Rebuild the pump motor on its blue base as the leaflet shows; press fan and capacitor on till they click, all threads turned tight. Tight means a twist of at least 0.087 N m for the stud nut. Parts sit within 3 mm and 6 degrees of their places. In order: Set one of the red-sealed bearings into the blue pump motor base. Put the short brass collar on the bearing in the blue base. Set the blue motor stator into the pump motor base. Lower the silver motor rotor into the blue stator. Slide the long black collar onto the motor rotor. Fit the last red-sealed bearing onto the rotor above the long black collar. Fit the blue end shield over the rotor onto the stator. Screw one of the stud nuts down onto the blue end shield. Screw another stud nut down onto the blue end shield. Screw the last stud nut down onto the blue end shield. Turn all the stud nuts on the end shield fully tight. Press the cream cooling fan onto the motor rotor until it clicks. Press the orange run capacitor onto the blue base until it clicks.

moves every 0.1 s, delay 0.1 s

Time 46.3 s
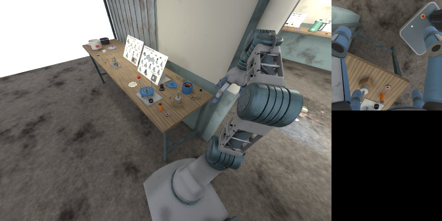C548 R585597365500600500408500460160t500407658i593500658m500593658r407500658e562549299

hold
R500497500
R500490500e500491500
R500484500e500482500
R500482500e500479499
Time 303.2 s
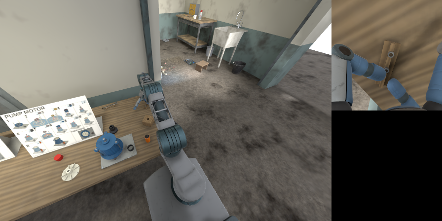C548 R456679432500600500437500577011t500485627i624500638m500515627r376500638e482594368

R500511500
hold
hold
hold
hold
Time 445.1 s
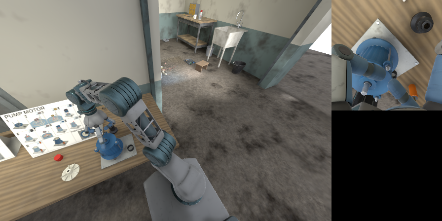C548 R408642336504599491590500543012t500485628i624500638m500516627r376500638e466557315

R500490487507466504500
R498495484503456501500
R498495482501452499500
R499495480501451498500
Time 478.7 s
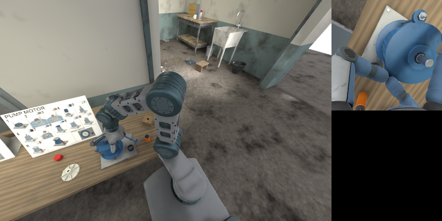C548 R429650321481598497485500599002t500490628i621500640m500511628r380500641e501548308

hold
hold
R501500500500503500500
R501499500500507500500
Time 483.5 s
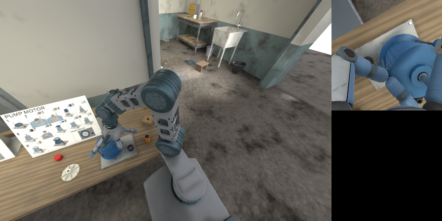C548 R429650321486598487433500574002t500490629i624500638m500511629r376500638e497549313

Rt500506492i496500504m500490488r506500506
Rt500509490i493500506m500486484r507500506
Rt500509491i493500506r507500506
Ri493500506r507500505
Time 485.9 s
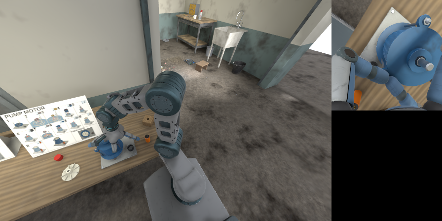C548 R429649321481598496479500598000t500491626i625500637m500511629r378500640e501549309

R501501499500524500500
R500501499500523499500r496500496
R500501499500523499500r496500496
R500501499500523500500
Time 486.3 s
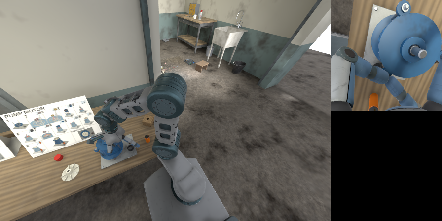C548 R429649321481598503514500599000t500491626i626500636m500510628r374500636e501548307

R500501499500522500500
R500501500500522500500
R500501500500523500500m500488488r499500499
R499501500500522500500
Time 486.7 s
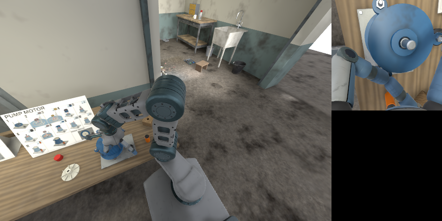C548 R429649321483598509546500589000t500492626i626500636m500508626r372500634e501549304

R499501500500518500500
R499501500500515500500
R499501500500513500500
R499501500500512499500
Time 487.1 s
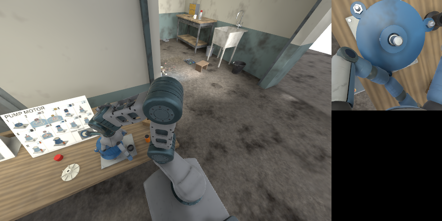C548 R429649322485598513567500574000t500492626i626500636m500508626r371500633e499549302

R499501500500512499500
R499501500500512500500
R499501500500512500500
R499501500500512500500
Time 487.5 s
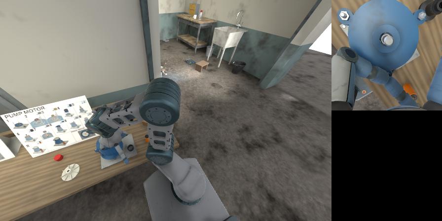C548 R429649322488598515579500561000t500492626i626500636m500508626r371500633e497549300

hold
R499501500500502500500
hold
hold
Rt500503497m500494494
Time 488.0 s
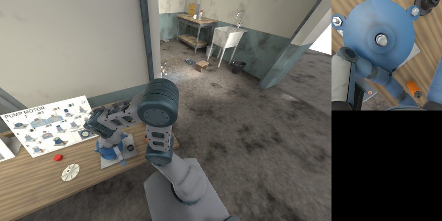C548 R429649322490598516585500553000t500491625i626500636m500508626r371500633e496549300

Rt500499500m500499500
Rt500498500m500502500
Rt500496500m500505500
Rt500495500
R500500500
Rt500498501m500503501r501500501
Rt500499501i499500501r503500503
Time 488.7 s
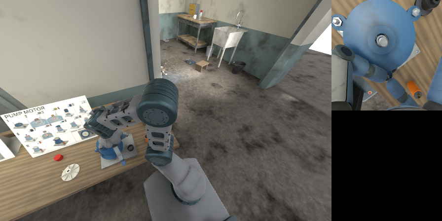C548 R429650322490598516584500554007t500487625i626500636m500513626r371500633e496548300

Rt500499501m500502501r503500504
Rt500499501i499500502m500501501r503500503
Rt500499501
hold
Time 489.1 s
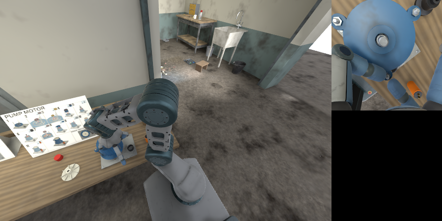C548 R429650322490598516584500554011t500485627i625500637m500515627r375500637e496548300

Rr501500501
hold
hold
R500500500500497500500
R500500500501482498500
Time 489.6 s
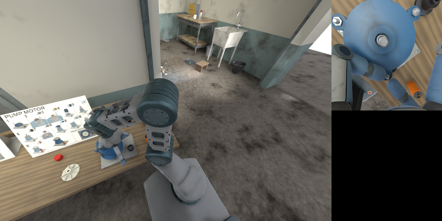C548 R429650322490598516584500554011t500485627i624500638m500515627r376500638e496548300

R500499501502466496500
R500498501501457497500
R500498500500455499500
R501499500498454501500
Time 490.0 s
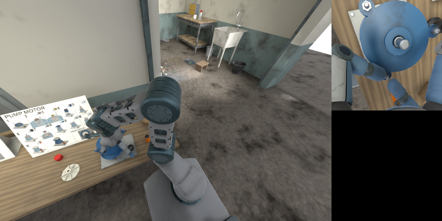C548 R429649322486598512548496587011t500485627i624500638m500515627r376500638e498548302

R501500500496454502500
R500501500496455501500
R500501500498455501500
R500502500499455500500
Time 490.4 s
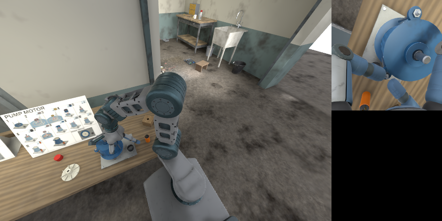C548 R429649321482598497484500599011t500485627i624500638m500515627r376500638e501548307

R500502500500458500500
R500501500500473500500
R500500500
hold
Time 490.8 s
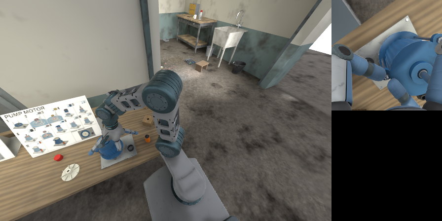C548 R429650321485598489439500580011t500485627i624500638m500515627r376500638e498549312

hold
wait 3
R500501500
hold
hold
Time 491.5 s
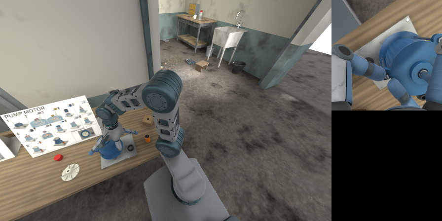C548 R429650321485598489440500580011t500485627i624500638m500515627r376500638e498549312

hold
Rt500505500m500495500
hold
Rt500505500m500495500
Rt500505500m500495500
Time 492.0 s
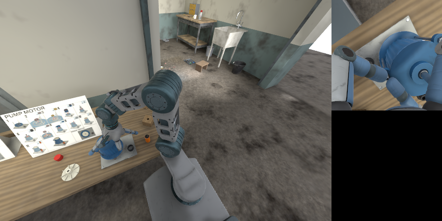C548 R429650321485598489440500580004t500489627i624500638m500511627r376500638e498549312

Rt500501499m500498498
R499500500t500504495i497500503m500493493r504500503
Rt500507491i494500506m500488486r507500506
Rt500509490i493500506m500486485
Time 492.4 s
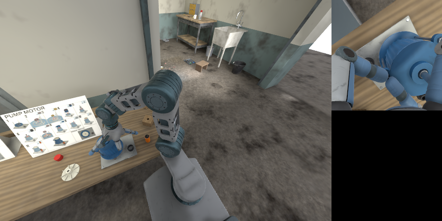C548 R429650321485598489440500580002t500489627i623500639m500510627r378500640e498549312

Ri493500506m500486486r507500505
Ri493500505r507500505
Ri493500505r507500505
Ri493500505r507500505
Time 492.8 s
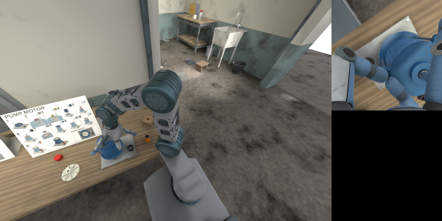C548 R429650321485598489440500580002t500489627i614500646m500510627r386500646e498549312

Ri493500505r507500505
Rt500509492i505500496r491500493
hold
Ri506500495
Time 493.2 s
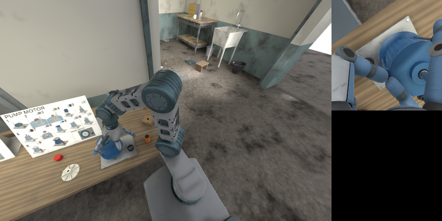C548 R429650321485598489440500580002t500489627i611500648m500510627r387500647e498549312

Ri508500493r490500491
Ri509500492r492500493
Ri510500491
hold
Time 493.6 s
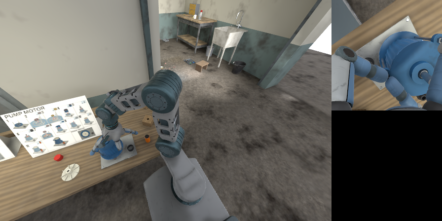C548 R429650321485598489440500580002t500489628i621500640m500510627r376500637e498549312

hold
hold
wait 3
R500500500500512500500
R500499500500525500500
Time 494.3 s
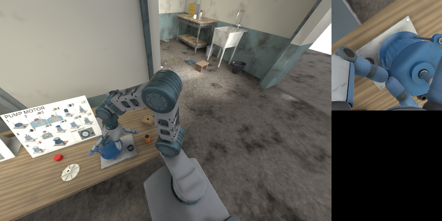C548 R429650321485598489441500581002t500489628i625500637m500510627r374500636e498549312

R500499500500531500500
R500500500500531500500e506499495
R500500500500527500500
R500500500500521500500
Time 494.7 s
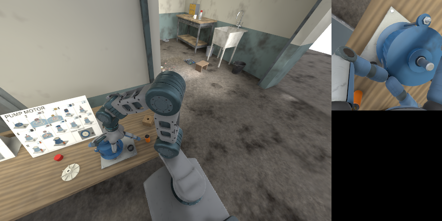C548 R429650321481598496480500598003t500489628i625500637m500511629r374500636e501549309

R500501500500512500500
hold
hold
hold
